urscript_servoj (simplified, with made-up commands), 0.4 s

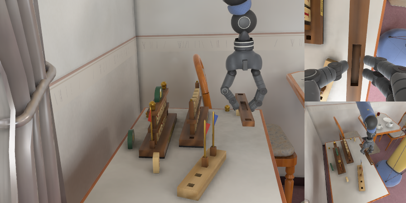R joints 84 49 -109 123 -72 -14 -3, 561 -250 168, -3 0 -100, -97 26 3, 28, tips 0 -25 176, 15 25 178, -15 25 178. Torso joints 857. Base. Camera 978 855 541, -10 -95 -29, -99 12 -5
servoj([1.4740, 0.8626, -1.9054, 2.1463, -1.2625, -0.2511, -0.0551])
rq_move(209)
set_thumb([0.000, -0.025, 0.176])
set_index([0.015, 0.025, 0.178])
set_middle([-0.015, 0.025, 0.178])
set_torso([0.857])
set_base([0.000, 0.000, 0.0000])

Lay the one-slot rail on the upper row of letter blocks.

servoj([1.5408, 1.0017, -1.8942, 2.1022, -1.2894, -0.1620, -0.2062])
rq_move(233)
set_thumb([0.000, 0.002, 0.164])
set_index([0.015, 0.003, 0.170])
set_middle([-0.015, 0.004, 0.170])
set_torso([0.858])
set_base([0.000, 0.000, 0.0002])
